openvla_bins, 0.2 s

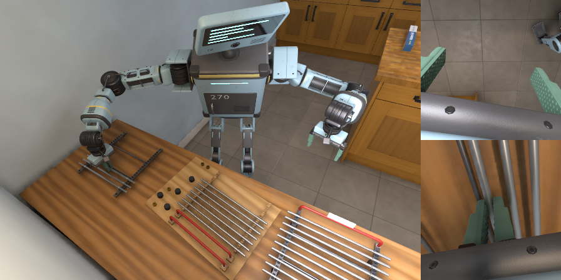R -511 139 1189, 7 70 71, -54 63 -56, 9. L 475 43 994, 7 69 72, -69 -48 54, 110. Base. Camera 1754, -8 -70 -71

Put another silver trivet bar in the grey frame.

128 134 134 128 128 128 0 128 128 128 128 128 128 255 128 128 128
